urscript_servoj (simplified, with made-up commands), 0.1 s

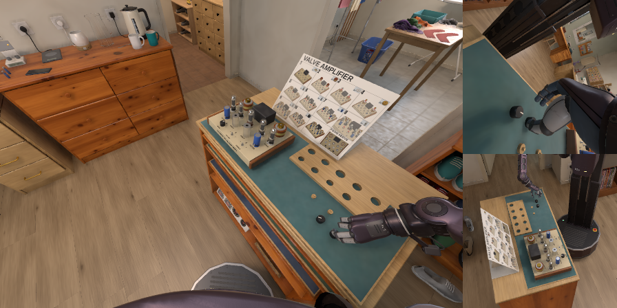R joints 60 93 -98 110 131 -51 -137, 289 -312 73, 34 17 -92, -44 90 1, 35, tips 13 16 104, 20 63 106, 5 64 105, -8 34 55, -18 33 50. Torso joints 757. Base. Head 5 52. Camera 124 2 611, 62 5 -79, 8 -100 0
servoj([1.0553, 1.6253, -1.7082, 1.9254, 2.2843, -0.8904, -2.3900])
rq_move(144)
set_thumb([0.013, 0.016, 0.104])
set_index([0.020, 0.063, 0.106])
set_middle([0.005, 0.064, 0.105])
set_ring([-0.008, 0.034, 0.055])
set_little([-0.018, 0.033, 0.050])
set_torso([0.757])
set_base([0.000, 0.000, 0.0000])
set_head([0.0802, 0.9056])

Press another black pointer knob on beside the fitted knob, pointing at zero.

servoj([1.0535, 1.6280, -1.7084, 1.9232, 2.2802, -0.8943, -2.3924])
set_thumb([0.013, 0.015, 0.104])
set_middle([0.005, 0.063, 0.105])
set_base([0.000, 0.000, 0.0003])
